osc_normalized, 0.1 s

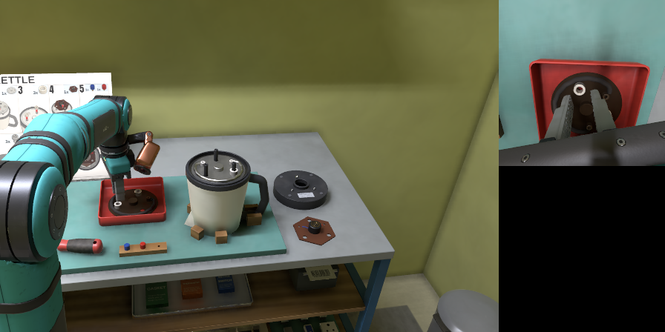R 562 -326 68, 0 0 -100, 99 -14 0, 27. Base. Camera -412 10 811, 67 -51 -54, -57 -82 7

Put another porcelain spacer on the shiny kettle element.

[0.000, 0.000, 0.000, 0.000, 0.000, 0.000, 0.51, 0.000, 0.000, 0.000]
